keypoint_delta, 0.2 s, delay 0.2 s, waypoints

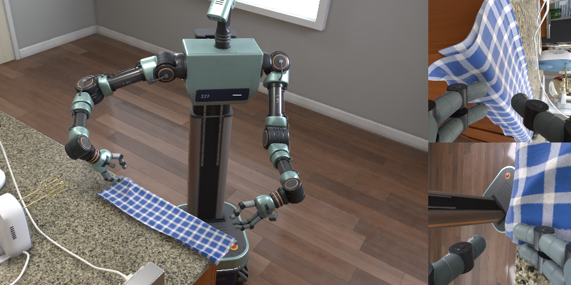R -311 1106 1384, 54 75 39, -36 62 -69, 29, tips 0 -22 146, 12 21 146, -12 27 148. L 139 1107 1137, -87 38 -31, -40 -92 1, 22, tips 0 20 145, 12 -19 146, -12 -19 146. Camera 2061, 3 56 83, 100 -6 0

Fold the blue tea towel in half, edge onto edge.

R490476494500502495504496501t500500500i500499501m500495499 L531493512499496500502504499t500500500i500500500m500500500
